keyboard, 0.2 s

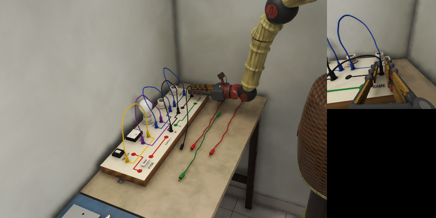R 73 806 1366, -82 20 53, 54 0 84, 20. Base. Camera 878, -5 55 83, 100 9 0

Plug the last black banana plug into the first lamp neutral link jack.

> d14 r3 s10 i1 q1 l1
